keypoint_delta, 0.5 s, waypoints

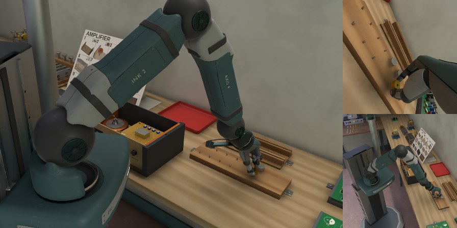R 296 671 892, 31 93 -17, 51 -1 86, 9, tips 16 31 124, 15 66 125, 6 43 71. Base. Camera 722, 2 48 88, 100 -5 0

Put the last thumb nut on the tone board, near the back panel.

R415442535514499520500499507t500505499i501494499m500500495 B500500500
